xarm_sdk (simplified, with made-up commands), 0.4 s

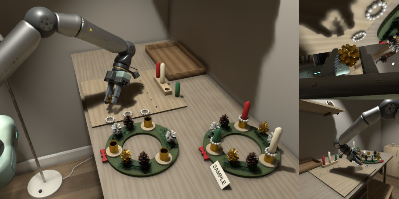R 518 125 951, -49 -53 -69, 48 -83 30, 37. Camera 387 -767 1572, 26 78 -57, 94 -33 -1
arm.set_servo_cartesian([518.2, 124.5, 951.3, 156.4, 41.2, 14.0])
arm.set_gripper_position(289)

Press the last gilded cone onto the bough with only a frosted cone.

arm.set_servo_cartesian([557.9, 69.1, 972.0, 141.3, 16.8, -7.5])
arm.set_gripper_position(184)
